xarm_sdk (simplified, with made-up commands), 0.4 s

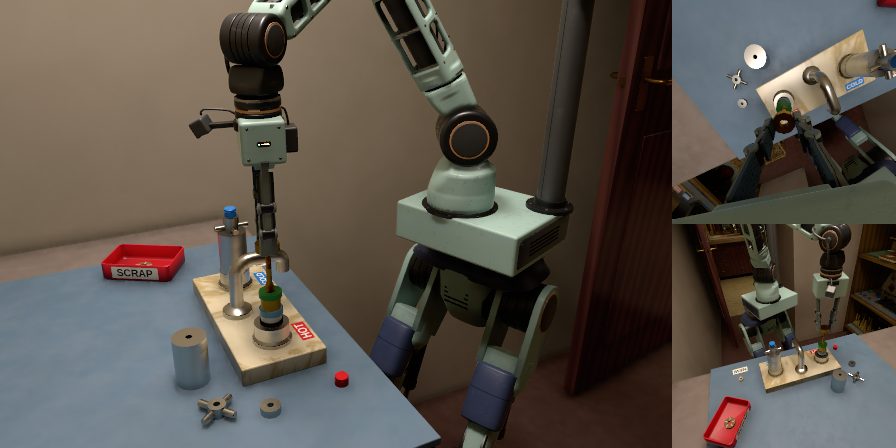R 491 -39 225, -1 0 -100, -54 -84 0, 33. Base. Camera 992 601 581, -66 -65 -39, -70 71 0
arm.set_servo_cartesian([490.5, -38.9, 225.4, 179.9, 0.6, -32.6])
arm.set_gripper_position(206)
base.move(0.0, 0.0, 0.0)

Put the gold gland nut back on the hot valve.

arm.set_servo_cartesian([490.3, -38.3, 218.9, 179.7, 0.4, -32.7])
arm.set_gripper_position(0)
